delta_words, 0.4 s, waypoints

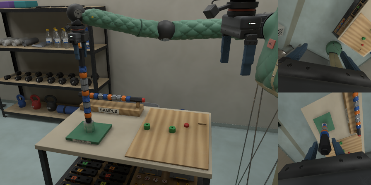R -303 260 1173, 0 100 1, 41 -1 91, 47. L 245 160 589, 0 100 0, -7 0 100, 110. Base. Camera 1503, -1 37 93, 100 2 0

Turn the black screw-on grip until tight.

R up 1 ccw 49 L right 0 B500500500
